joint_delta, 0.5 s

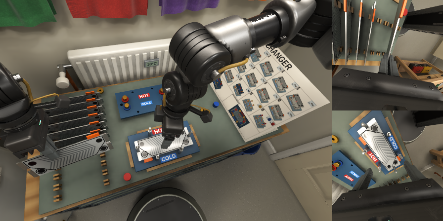R joints 94 10 -105 110 -68 2 -61, 422 -32 172, -7 12 -99, -94 32 11, 88. L joints 102 35 -118 103 -73 25 69, 442 274 189, -35 -5 -93, -93 -6 36, 3. Torso joints 812. Base. Camera 267 73 638, 42 -25 -87, -32 -94 12

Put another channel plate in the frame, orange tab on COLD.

R483573560527530513668500 L454519584493537570690497 B500500500
